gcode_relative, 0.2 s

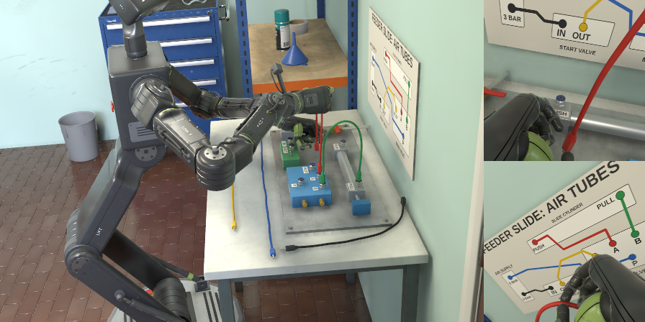R 532 -165 1124, 42 85 -31, 91 -39 15, 0, tips 18 36 107, 19 52 108, 7 45 63, -11 43 56, -22 42 51. L 550 -44 885, 24 -67 -70, -96 -26 -8, 16, tips 17 -25 106, 17 -69 108, 6 -43 74, -10 -41 66, -22 -39 60. Base. Camera 4 -1824 1802, 15 88 -46, 98 -20 -8

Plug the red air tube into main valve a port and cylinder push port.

T2 G91 G1 X2.7 Y-7.5 Z-0.9 A0.0 B0.0 C0.0 S15.7
